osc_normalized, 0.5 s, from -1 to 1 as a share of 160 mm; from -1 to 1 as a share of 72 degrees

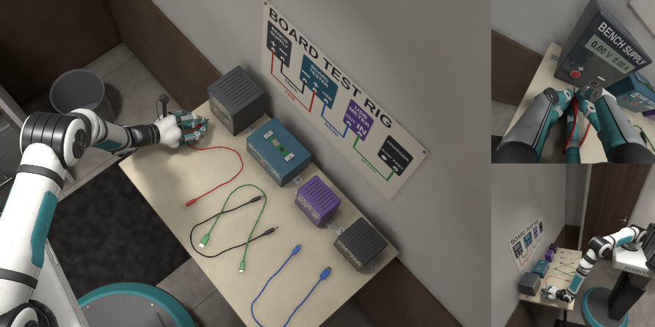R 625 388 39, 90 -6 -43, -19 -94 -28, 8, tips 0 -13 148, 16 -1 147, 5 12 147, -7 8 147, -11 -5 148. Base. Camera 385 -274 1369, 20 33 -92, 85 -53 -1

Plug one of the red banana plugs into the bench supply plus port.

[0.120, 0.032, 0.004, -0.006, -0.114, -0.037, 1.00, 0.000, 0.000, 0.000, 0.000, 0.000, 0.000, 0.000, 0.000, 0.000, 0.000, 0.000, 0.000, 0.000, 0.000, 0.000, 0.000, 0.000, 0.000]
